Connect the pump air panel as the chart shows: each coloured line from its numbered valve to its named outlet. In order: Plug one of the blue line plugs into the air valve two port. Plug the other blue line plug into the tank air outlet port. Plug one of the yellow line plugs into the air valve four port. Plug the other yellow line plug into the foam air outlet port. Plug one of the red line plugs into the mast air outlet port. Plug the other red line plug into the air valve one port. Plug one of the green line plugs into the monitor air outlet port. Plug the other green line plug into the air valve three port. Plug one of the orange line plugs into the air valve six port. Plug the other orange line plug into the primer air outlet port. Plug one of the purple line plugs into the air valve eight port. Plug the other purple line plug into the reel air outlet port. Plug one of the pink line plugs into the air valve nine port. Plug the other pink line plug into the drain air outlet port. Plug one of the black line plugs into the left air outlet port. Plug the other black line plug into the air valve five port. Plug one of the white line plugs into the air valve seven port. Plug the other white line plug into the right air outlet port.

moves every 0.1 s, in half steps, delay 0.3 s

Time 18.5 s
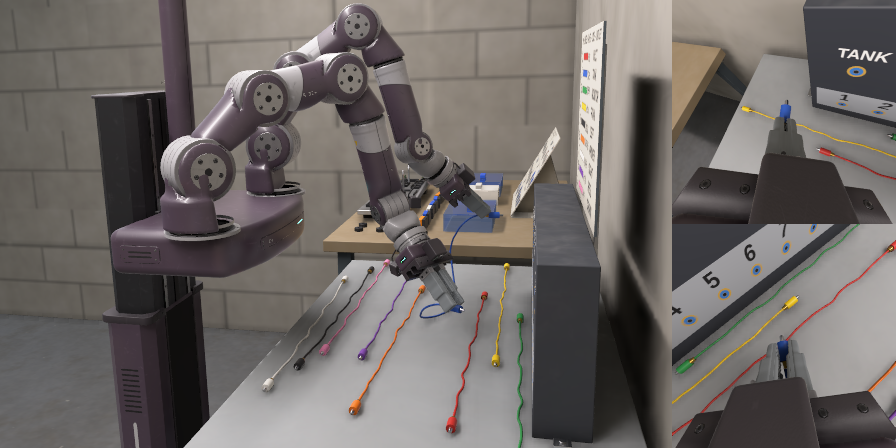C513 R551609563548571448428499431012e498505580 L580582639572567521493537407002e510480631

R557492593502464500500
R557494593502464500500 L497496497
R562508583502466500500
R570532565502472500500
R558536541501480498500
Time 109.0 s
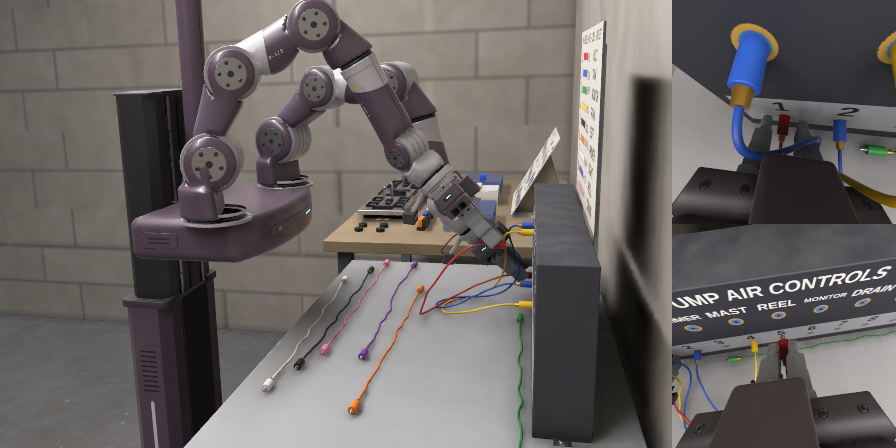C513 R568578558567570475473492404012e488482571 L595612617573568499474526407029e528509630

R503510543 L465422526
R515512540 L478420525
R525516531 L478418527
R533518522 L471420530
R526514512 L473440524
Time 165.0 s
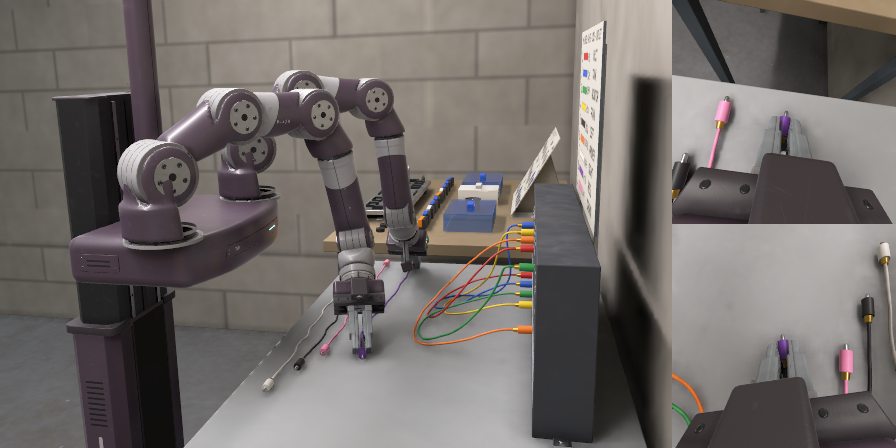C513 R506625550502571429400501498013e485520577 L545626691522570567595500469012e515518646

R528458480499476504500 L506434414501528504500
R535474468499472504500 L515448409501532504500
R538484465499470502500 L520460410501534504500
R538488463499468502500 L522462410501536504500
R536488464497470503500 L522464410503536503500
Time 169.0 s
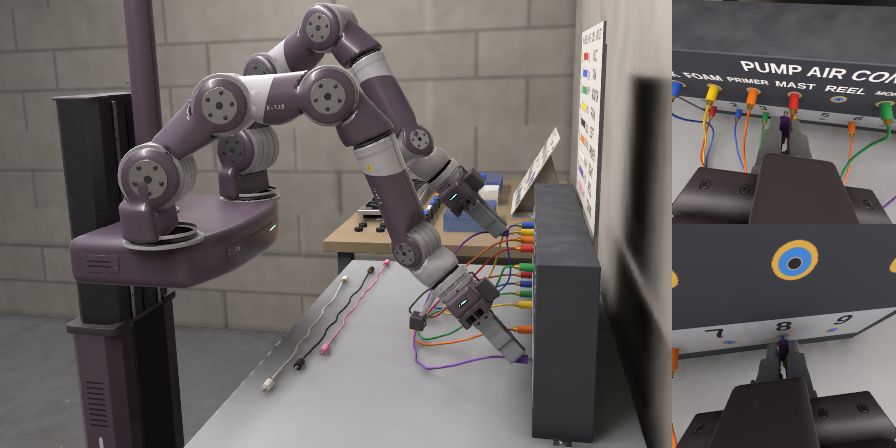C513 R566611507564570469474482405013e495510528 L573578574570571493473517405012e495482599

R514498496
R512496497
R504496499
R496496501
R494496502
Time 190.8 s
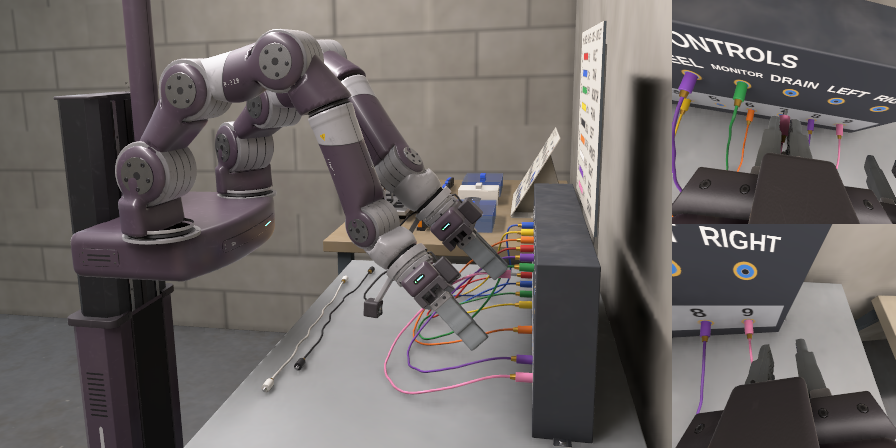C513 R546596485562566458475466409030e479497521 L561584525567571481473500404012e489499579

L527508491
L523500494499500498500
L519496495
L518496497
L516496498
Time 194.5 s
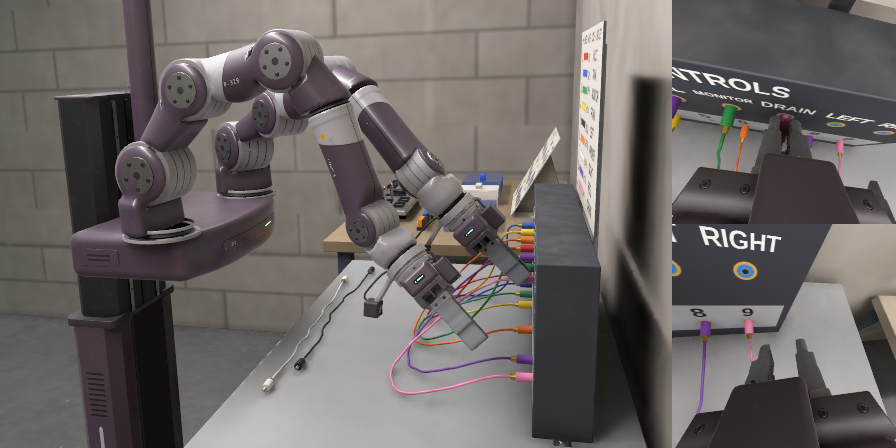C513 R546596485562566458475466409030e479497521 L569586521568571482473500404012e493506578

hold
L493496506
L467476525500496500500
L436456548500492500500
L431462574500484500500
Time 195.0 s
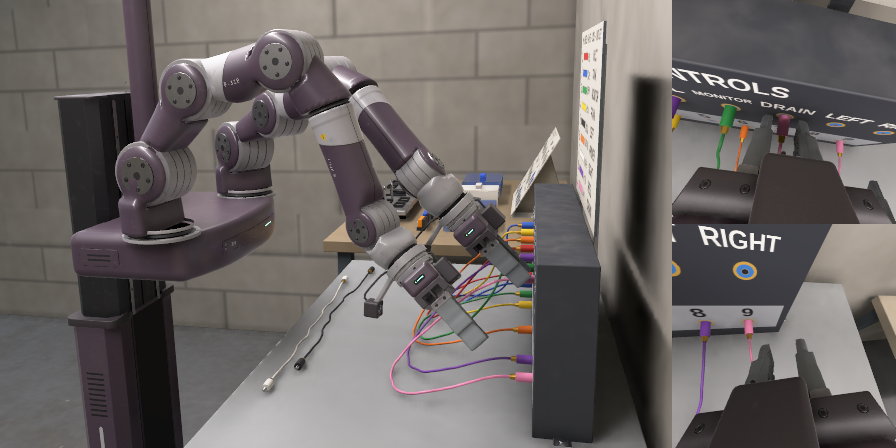C513 R546596485562566458475466409030e479497521 L570586521568571482473500404029e493506578

R495496505500502500500 L443482596500476500500
R480500520502514499500 L456502609501472502500
R462506537506526498500 L464516613501470502500
R452508546505532497500 L469522616502468501500
R448508545505536497500 L469524616502466501500
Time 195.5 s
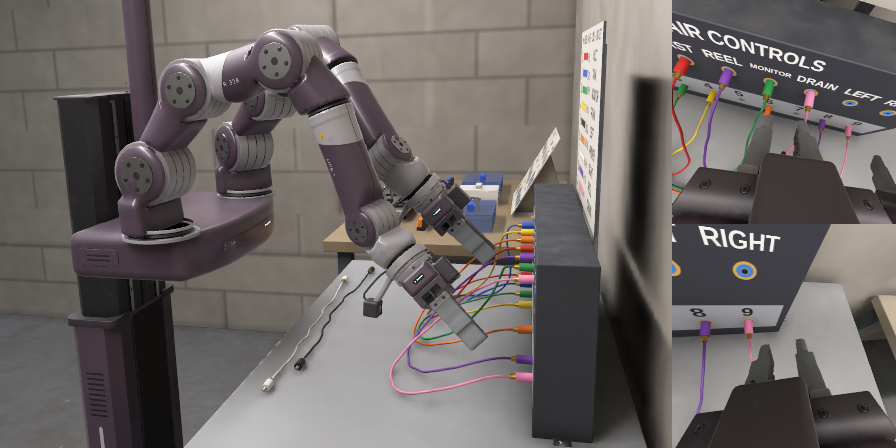C513 R546596485562566458474466410030e479497521 L557579536570571488484500401029e485491584

R446508545505536497500 L467524612500468500500
R446510545505536497500 L466526613500468500500
R448510545505536497500 L467526612502468499500
R448510545505536497500 L468524612502468501500
R446510545505534495500 L468524612502468501500
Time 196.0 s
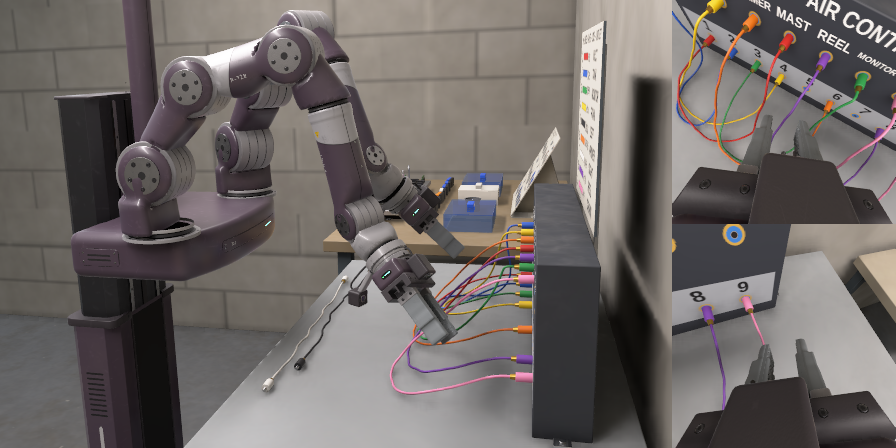C513 R534598496550568445449472419030e481495532 L548584565570571508512499401029e483485590

R446508545505534495500 L466524613502468499500
R446508545505536495500 L466524613500468500500
R446510545505536495500 L466524613500468500500
R446510545503536495500 L466524613502468499500
R446510545502536493500 L465524611502470499500
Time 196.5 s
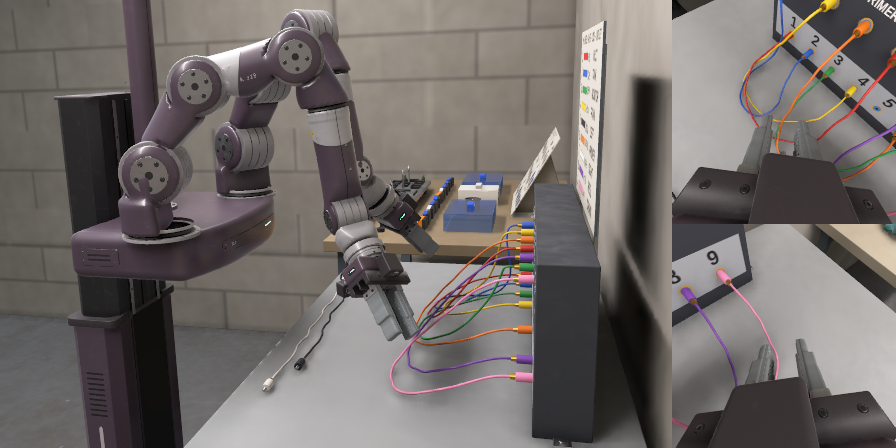C513 R520601508534569436424479438030e481495545 L540591595565571527539500408029e486485596

R444510546502536493500 L465526611500470500500
R444510546502536493500 L465524609500468500500
R444510548502536493500 L465522609502468499500
R446510547502534493500 L465524609502468499500
R446510545502534493500 L465524611502468501500
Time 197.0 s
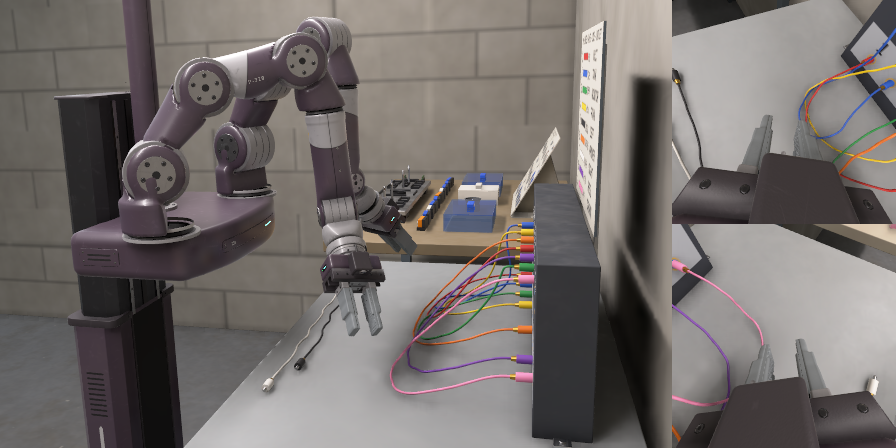C513 R506604520516570430407486466030e481497558 L532598625555571544563499422029e493488604

R446510545502536493500 L465524609502470501500
R444512548500536494500 L464524607502470499500
R444514548500536492500 L464524605502470499500
R444520546500536492500 L465530602500470500500
R447524543500534494500 L465536596500472500500
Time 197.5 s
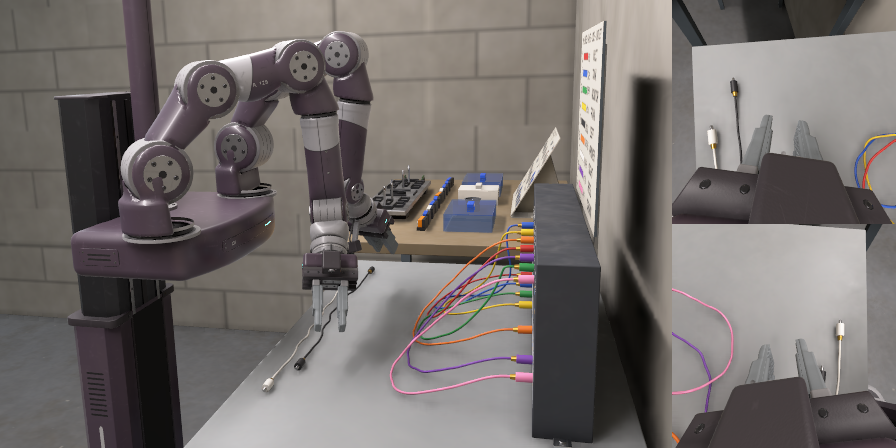C513 R491607533497570429400494497030e479499569 L524605654540571558582500443029e502495620

R466518528499524496500 L477524562502482499500
R486506510 L489508521
hold
R497500497 L497496497
hold
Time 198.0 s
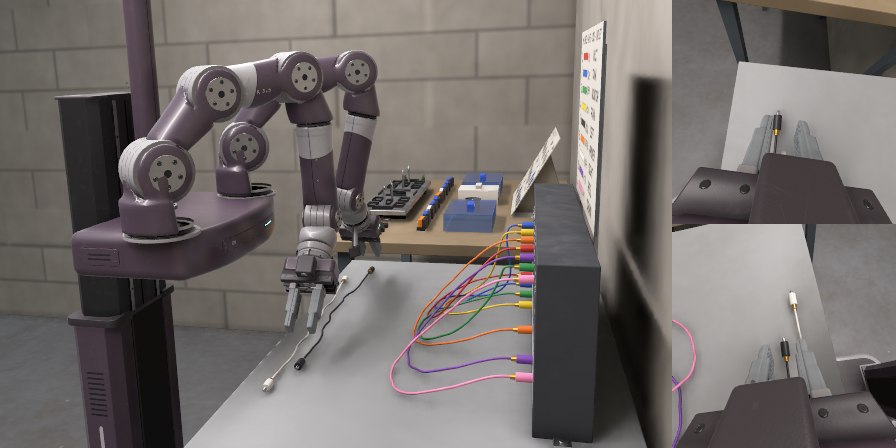C513 R479612545482570431403500526030e478504578 L516613679525571565593500464029e507503641

hold
hold
hold
hold
R499528482502500499500 L498522507499492498500
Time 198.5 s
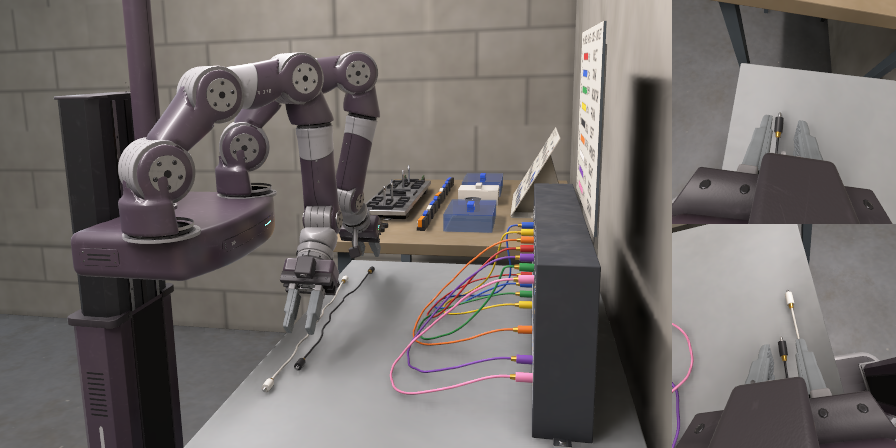C513 R478612545481570432404500527030e478504578 L516613679525571566593500465029e508503642

R500554469 L498546517499486498500
R501556473 L500550515
R498544486 L500540508
R494532493 L497528503
R495520497 L496518499
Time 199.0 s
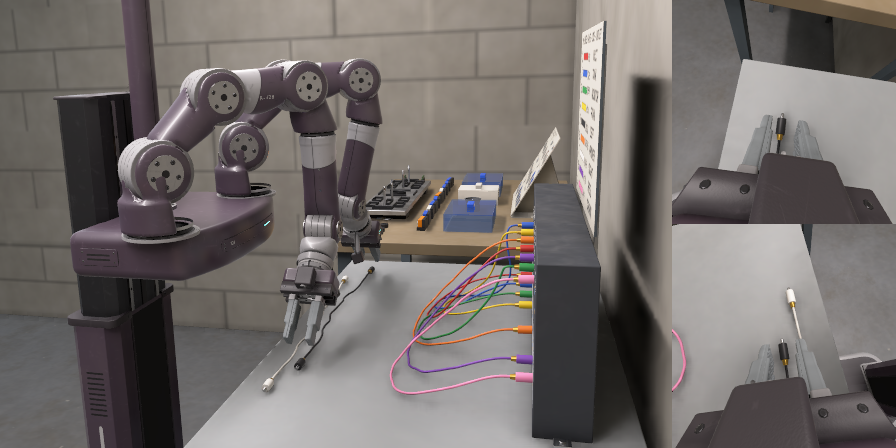C513 R479618541481571432404500527030e481510576 L516619681522571567595500470029e510509643

L498508499
R498508499
hold
hold
R499500502
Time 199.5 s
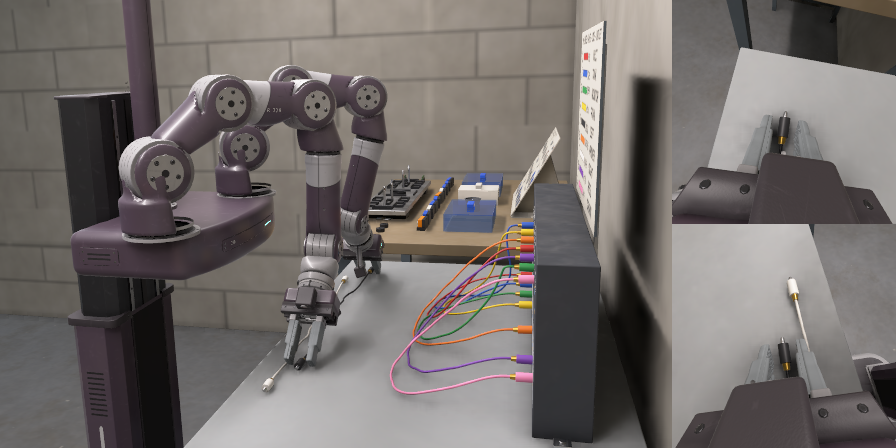C513 R479625540481571432404501527030e484516576 L516626683521570568596500470029e513516645

R501494504
R501496504
R499502502
hold
hold
R500500500500500500470 L498502499500500500471
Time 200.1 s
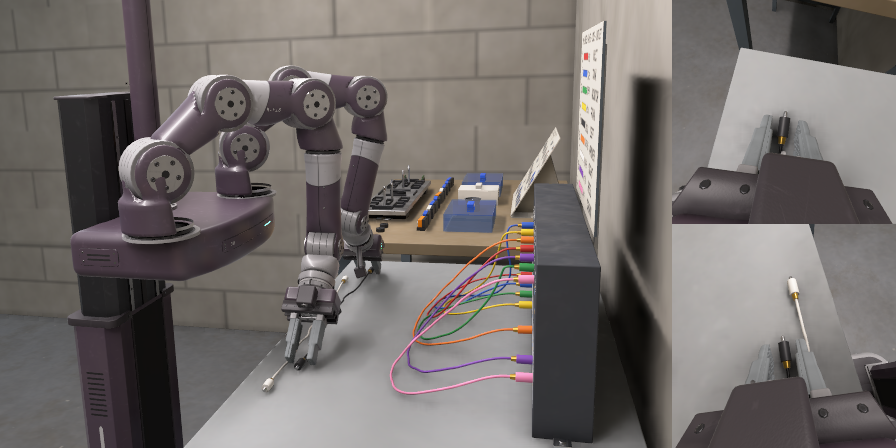C513 R479625540481571432404500527030e483516577 L516626683521570568596500470029e513516645

hold
hold
L500502500498500499500
R500494500 L501496496
R514466505502492501500 L504470470500506500500
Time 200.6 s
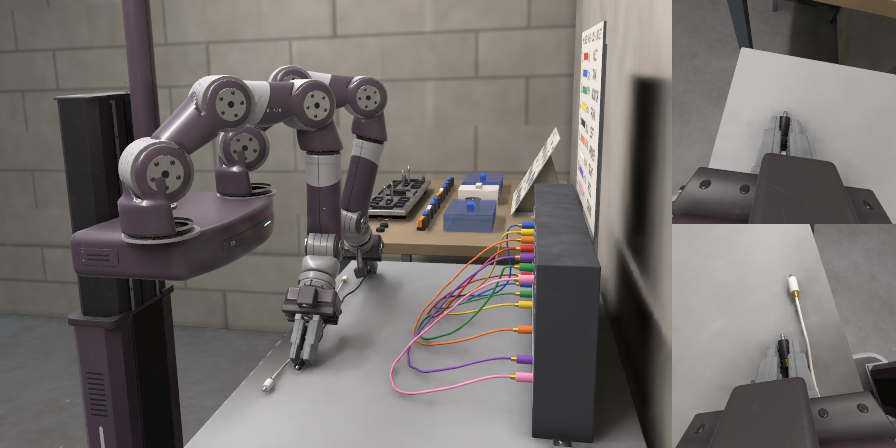C513 R479625540481571432404500527013e483516577 L516626682521570568596500471012e513516644

R530438511503484503500 L511438439500516500500
R539438498502478506500 L519432416501524502500
R545454484500472506500 L529444407501530502500
R550466478500470506500 L541454404501534502500
R550472477498468507500 L545462405501538502500
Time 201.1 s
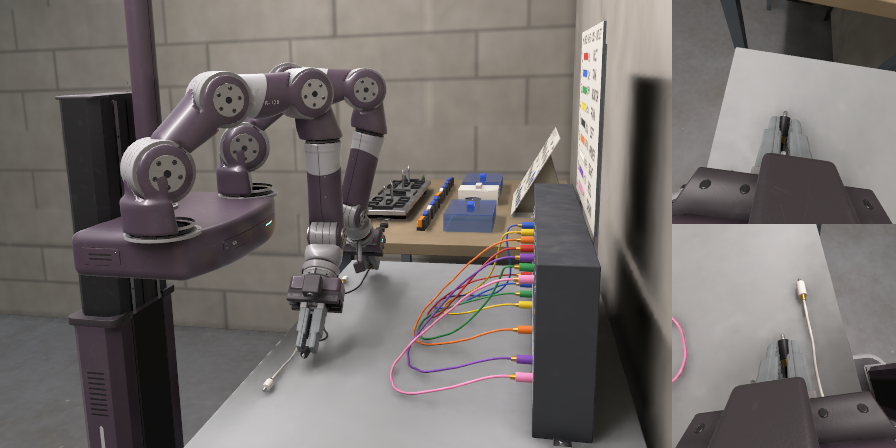C513 R483618542484572432402499521012e481509576 L518619676525571566594500465012e511510638

R549474475498468507500 L547462403501538502500
R547476475500468506500 L545462403501538502500
R549476475500468506500 L544462401501538502500
R547474475497468505500 L544462401501540502500
R547474475497468505500 L545462403501540502500
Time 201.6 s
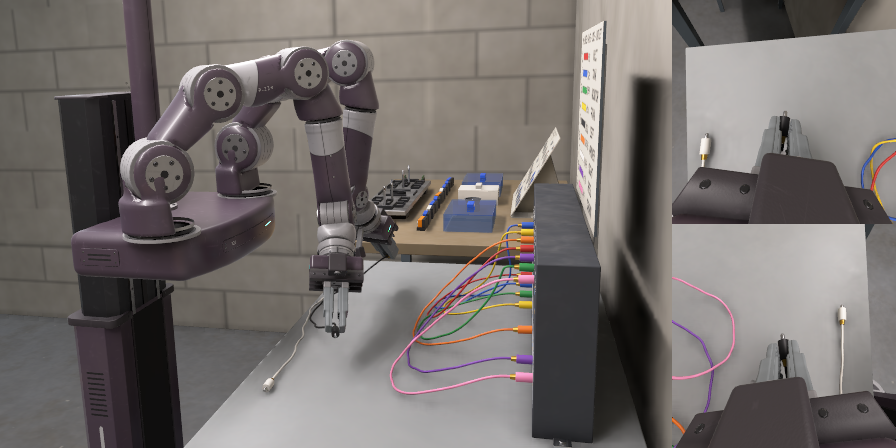C513 R496609537499571429401492494012e481502571 L528607651543571556578502438012e503497618

R550474477498468507500 L545462403500538500500
R550476477498470507500 L544462401500538500500
R550476477497470505500 L544462401502540499500
R547476475497468505500 L544462401502540499500
R548474477497468505500 L544462401501538502500
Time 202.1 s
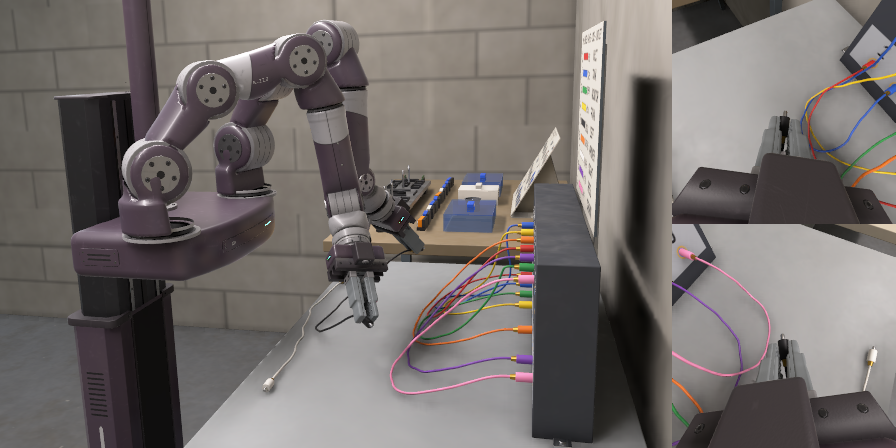C513 R510602530515570430407485465012e480496564 L540598625559571539552504415012e495488608

R548474477495468503500 L542462402501538502500
R548474477495468503500 L544462400502540499500
R548474479497468503500 L542462402502540499500
R548474479497468505500 L542464402500540500500
R546476478495470503500 L544474400500540500500
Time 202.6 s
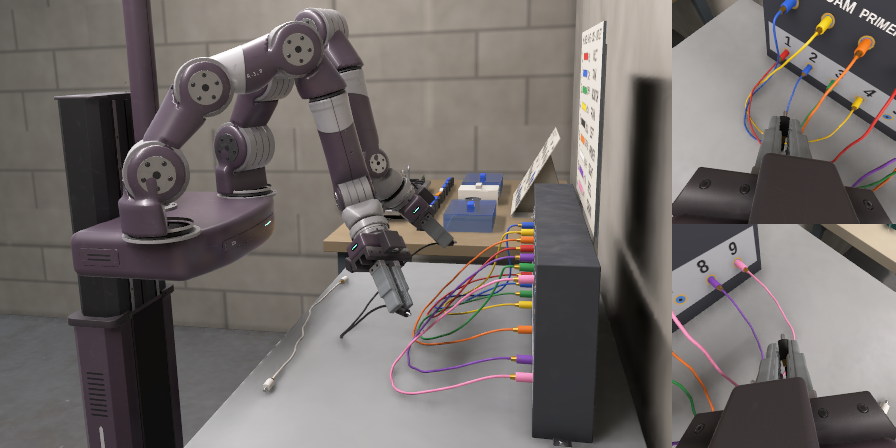C513 R523596523531569435422479441012e480492556 L552588598568571518519506402012e490483604

R546476478495470503500 L542490402499538498500
R546474480495468503500 L537524412499530498500
R546474480494468502500 L529558428500522500500
R548476479494470502500 L521582447499514498500
R552480478494470502500 L515596461499508498500
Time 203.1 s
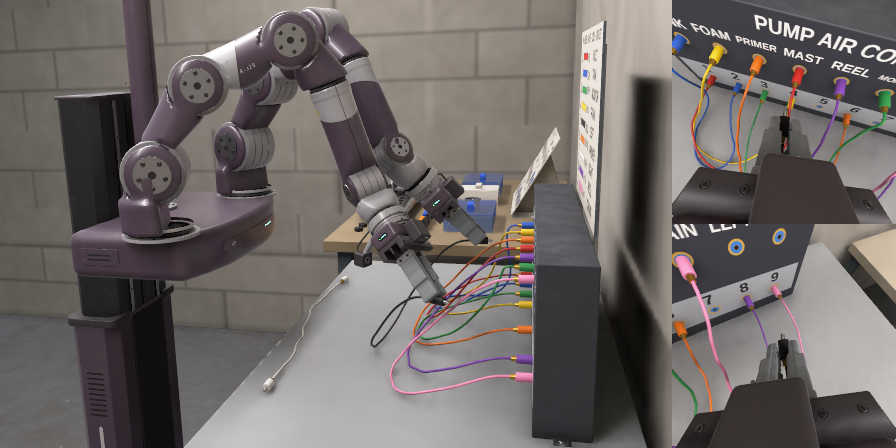C513 R537589517546568443443473422012e479489548 L564582572570571495484508402012e491484600

R562490475494470502500 L508602469
R566498474494474502500 L508596475
R545498482498484501500 L505560486
L499520496
hold
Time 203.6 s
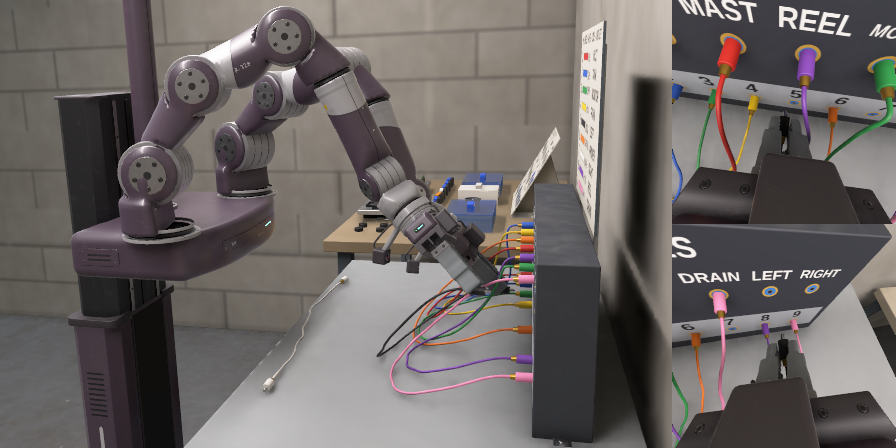C513 R551584511559567454468467411012e479488540 L570604558569571488474509404012e501505589

hold
hold
hold
R501502502
L500498500
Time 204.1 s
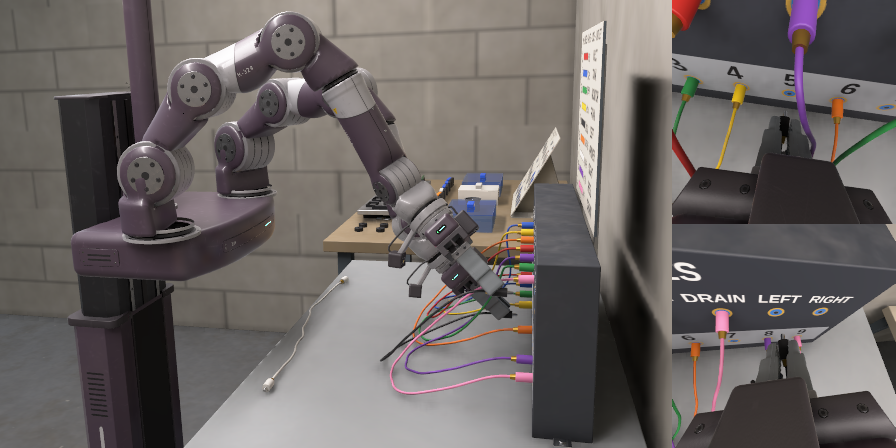C513 R557584508562566458475466409012e480490537 L570612556570571487474509404012e502512587

R499498502
hold
hold
L510500497
L519500493
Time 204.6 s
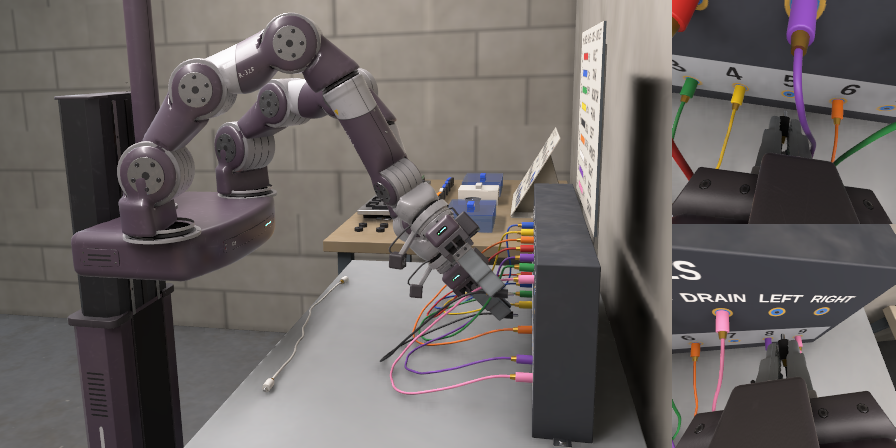C513 R558585508562567458475466409012e481490537 L571612556569571487473509404012e503512587

L523498492
L523496494
L522498496
L518498497
L515498496
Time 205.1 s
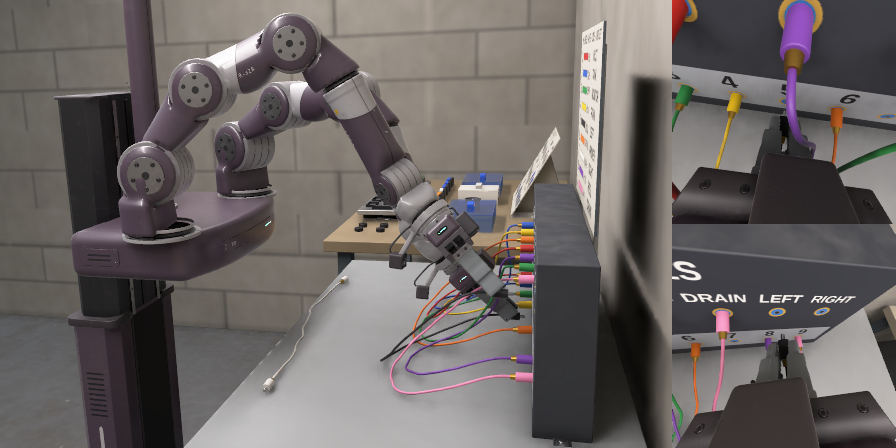C513 R558585508562567458475466409012e481491537 L574613554569571487474509404012e504514587

L517498495
L519498495
L519496495
L515496496
L512496497
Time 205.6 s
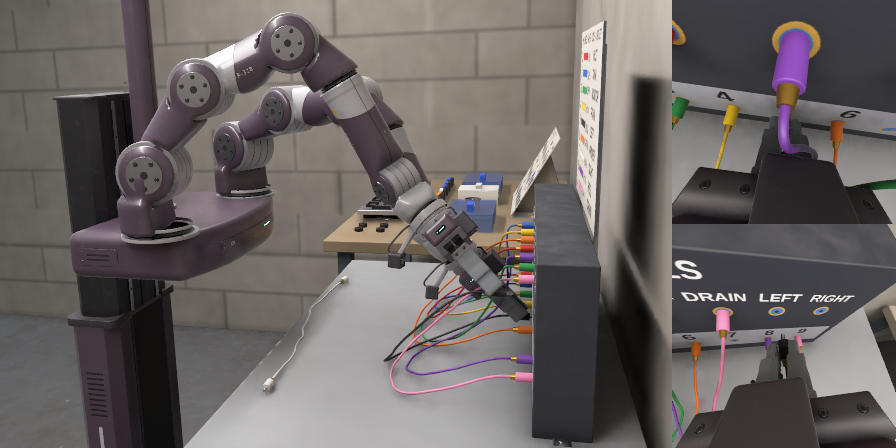C513 R557584509562566458475466409012e481491537 L578613553569571488474509404012e506516587

L504496499
L496496501
L494496502
hold
hold
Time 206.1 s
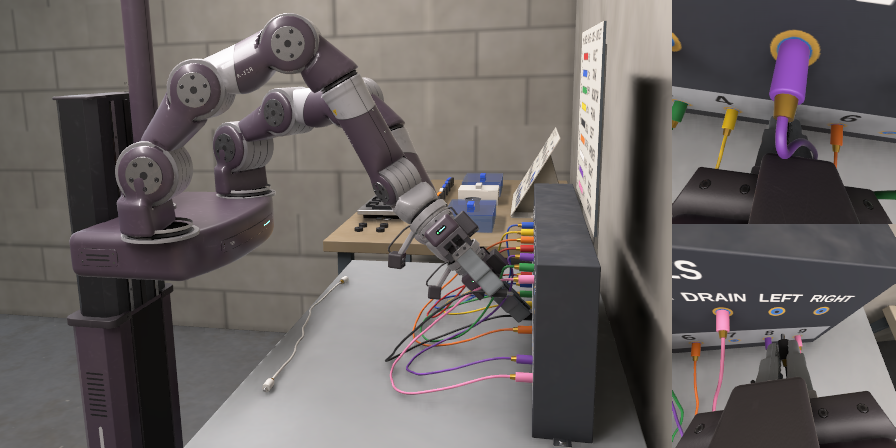C513 R557585508562567458475466409012e481491537 L579613553569571488474509404012e506516587

hold
L496498501500500500500
hold
hold
hold
L498498501500500500500
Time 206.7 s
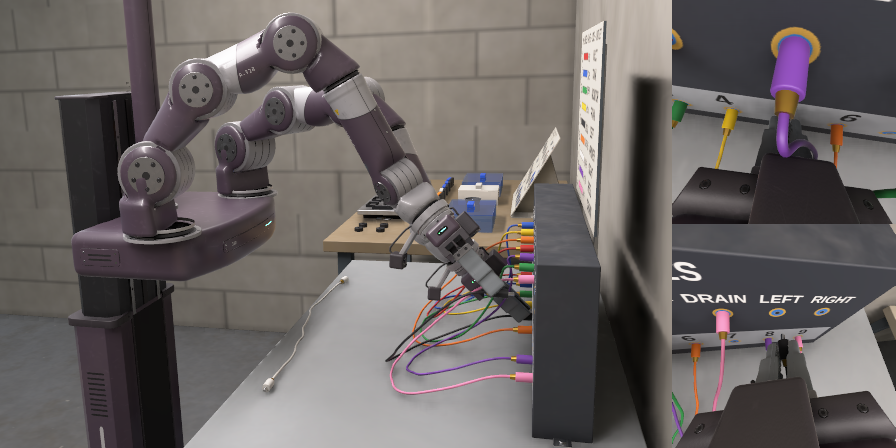C513 R558585508562567458475466409012e481490537 L579613553570570488474509404012e506516587

hold
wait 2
L498498501500500500517
hold
hold
L499498502
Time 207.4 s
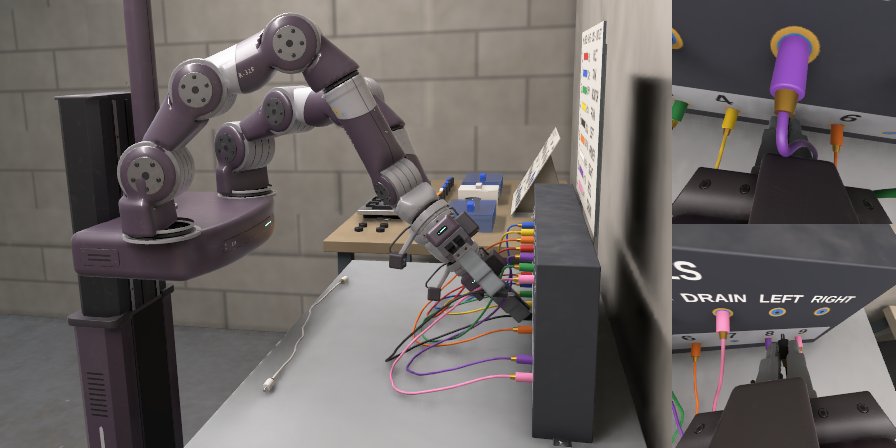C513 R558585508562567458475466409012e481491537 L579613553570570488474509404012e506516587

hold
L480484509499500502500
L454462520
L443442527
L454430529
L466424530
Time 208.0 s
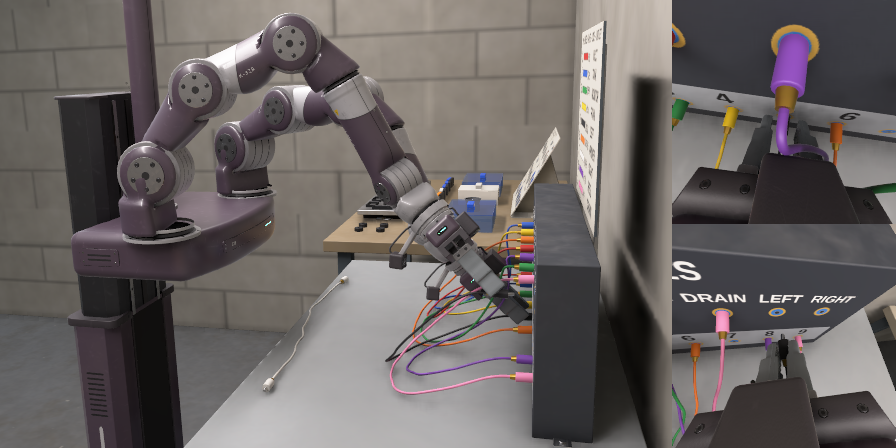C513 R558585508562567458475466409012e481491537 L577612553570570487474509404029e505514587

L475422529501500502500
L475422529
L469426531
L474446526
L487476514
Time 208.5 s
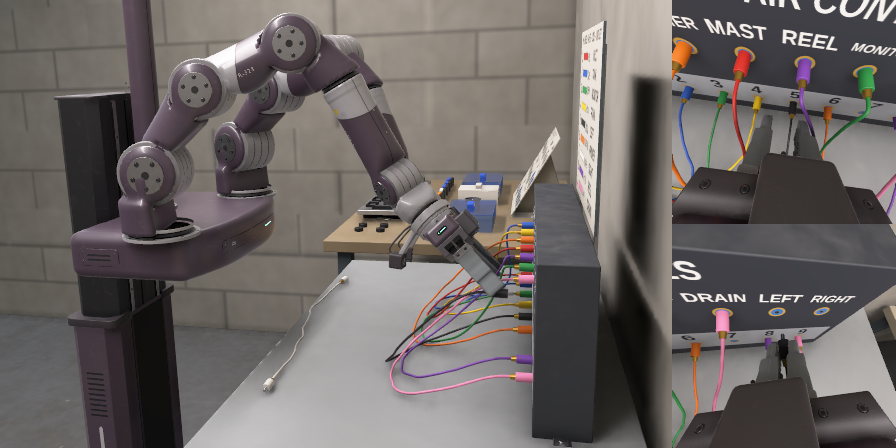C513 R558585508562567458475466409012e481491537 L566593560570570486473508404029e496495594

hold
hold
hold
hold
L494496502
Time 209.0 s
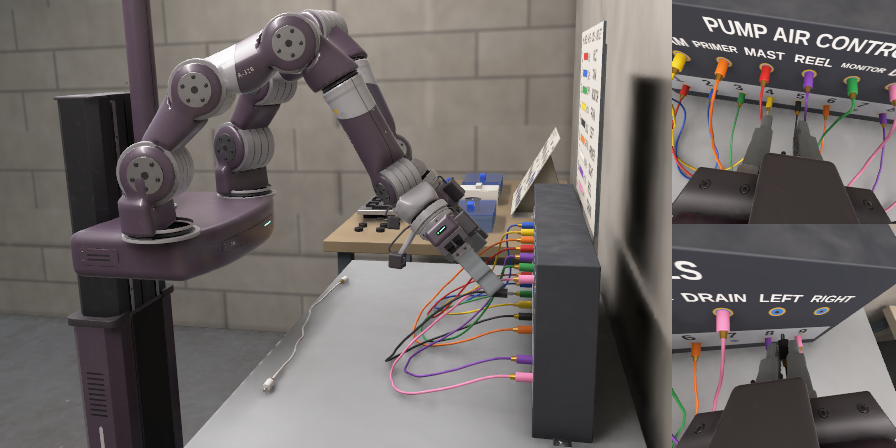C513 R558585509562567458475466409012e481491537 L562582565569571487473508404029e490485599

L494494502
hold
L497498503
hold
hold
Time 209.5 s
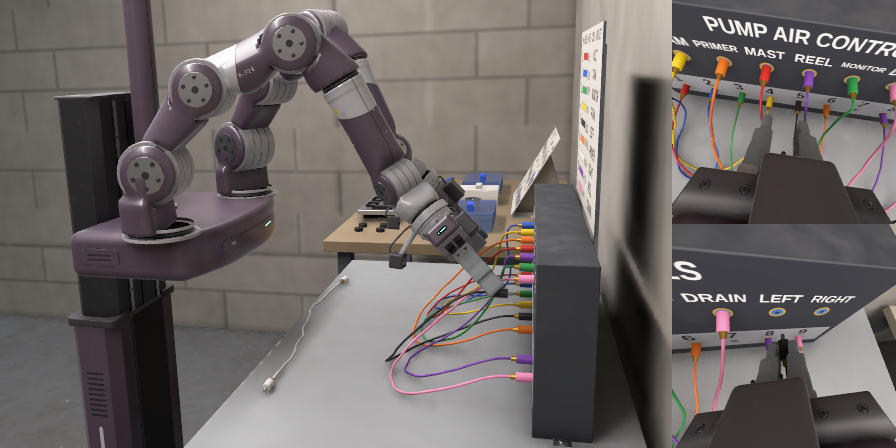C513 R558585508562567458475466409012e481491537 L562582565569571487474508404029e490484599

R515494500499498496500 L498498501
R529492499498496492500
R530494496
R526496495
R521496494
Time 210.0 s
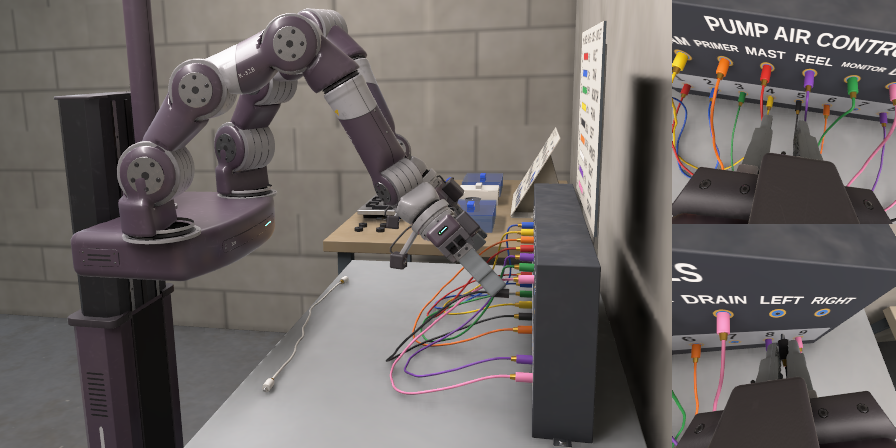C513 R559584508562566458475466409012e481491537 L561582565569571487474508404029e490484599

R517498495
R515498496
R515498496
R517498495
R519498495
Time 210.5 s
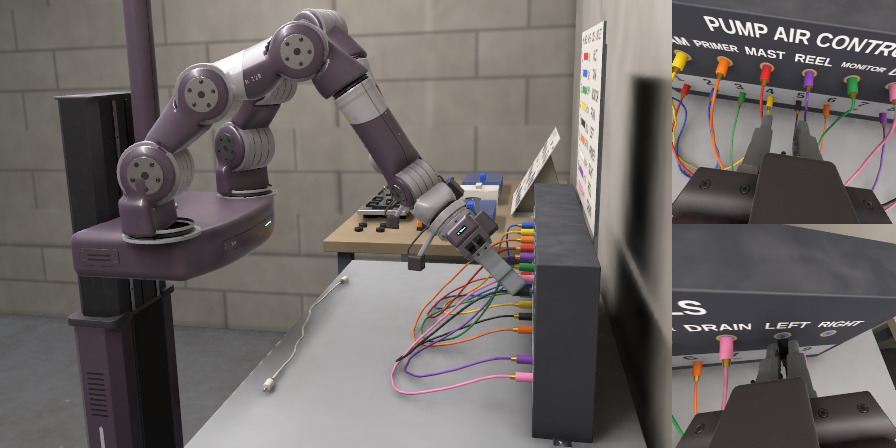C513 R566584507564564458475466409013e484494536 L561582565569571487474508404029e490484599

hold
hold
R504498499
R496498501
R494498502
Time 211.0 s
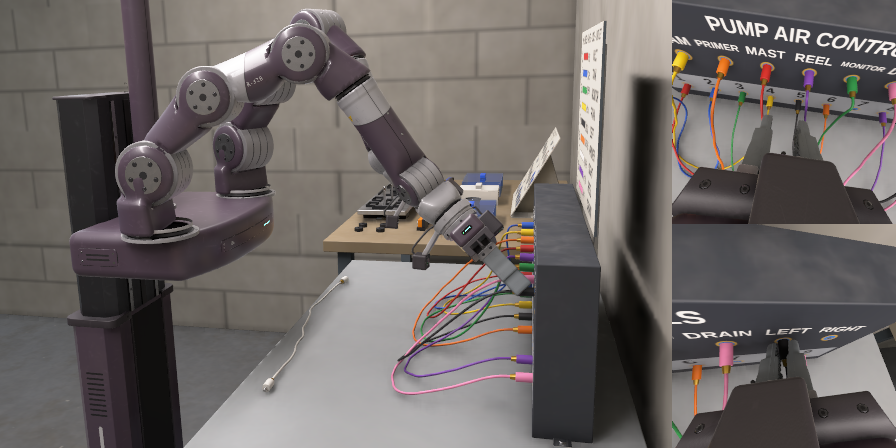C513 R567584507564565458475466409013e485495536 L561582565569571487474508404029e490485599

hold
hold
hold
R494498502500500500517
hold
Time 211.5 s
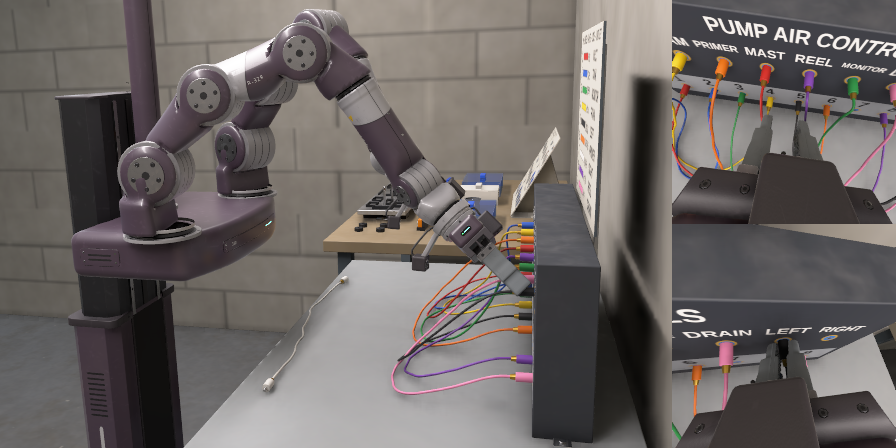C513 R567584507565564458475466409013e485494536 L562582565569571487474508404029e490484599

hold
hold
R492494502 L495498505500498500500
R459478511500506500500 L481502532500486500500
R422464518502514499500 L464506559498474501500
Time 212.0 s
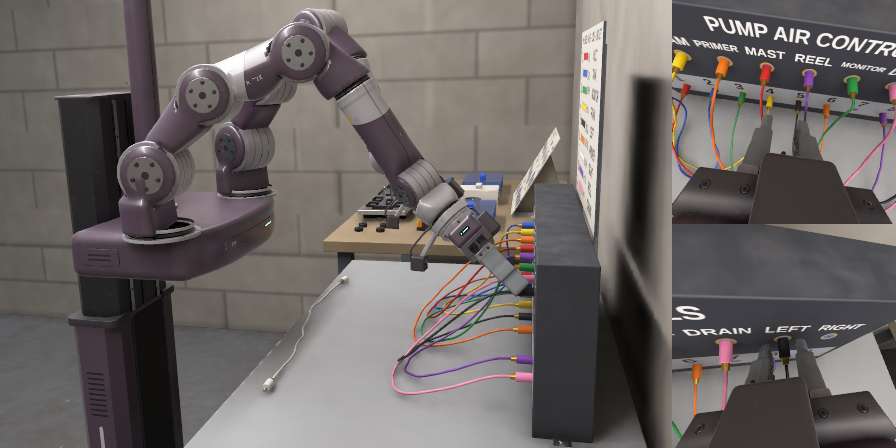C513 R566584507565564459475466409030e484494536 L561582565569571487474508404029e490484599

R406472521504524499500 L453508572498468499500
R409492516506534498500 L451512575498466499500
R420510511508538498500 L455520574500466500500
R430520508508538498500 L457524573500466500500
R430524508506538498500 L455524572500466500500
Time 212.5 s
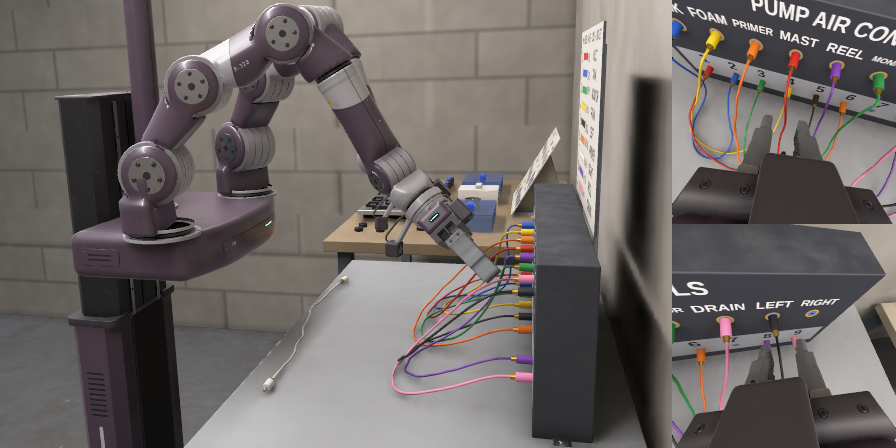C513 R553579510561564454466468411030e477486540 L555583575571571497489507401029e487482600

R428526509505538497500 L453524572500466500500
R426526509505538497500 L451522575500466500500
R426528509507538496500 L451522575498466499500
R428528509507538494500 L451524575498466499500
R428530509505540495500 L451524575500466500500
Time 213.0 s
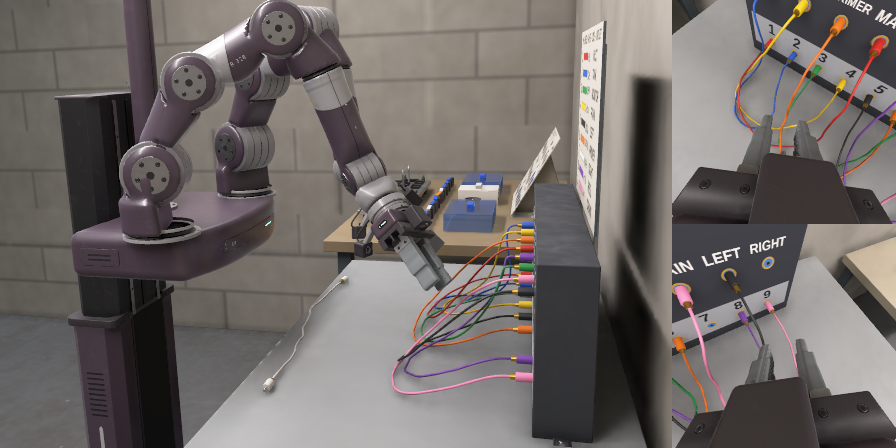C513 R534584512545566440437475426030e475485546 L544589595568571518519506402029e486483600

R428530511505538495500 L453524572500466500500
R426528511505538495500 L452524570500466500500
R426528509503538495500 L451522573499466498500
R426528509503538495500 L451522573499466498500
R426528511502538493500 L451524573500466500500
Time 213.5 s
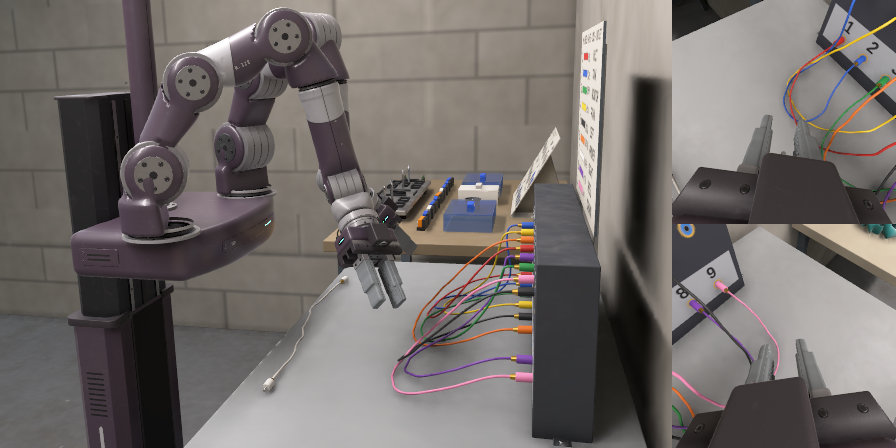C513 R515592515526568432415483451030e476488551 L531596615560571536548504413029e487486601

R426528511502538493500 L450524571500468500500
R428528511502538493500 L452522570499468498500
R426530511502538491500 L452522570499466498500
R425530514502538491500 L450524569499466498500
R425532514502536493500 L450526569499468498500
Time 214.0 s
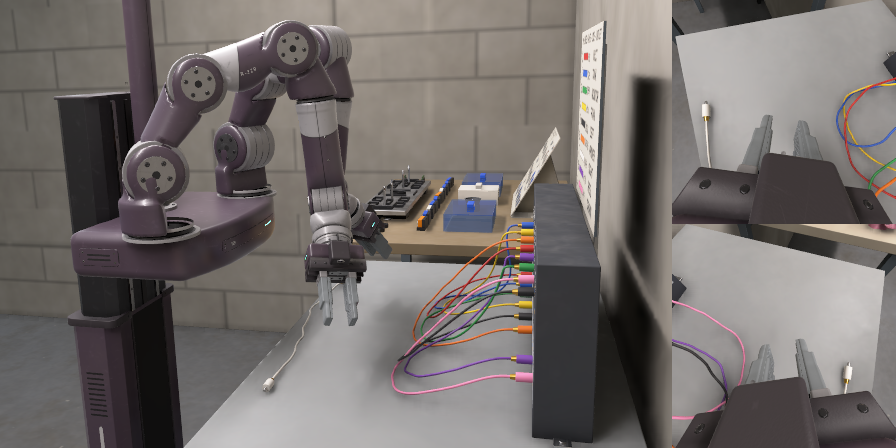C513 R496600518505569428402490483030e478493557 L519602634547571553573502432029e492492603

R426538511500536494500 L452532569500468500500
R432540510500536492500 L455534566500470500500
R456526507501522496500 L471522539500482500500
R482510503500508500500 L487508512
hold
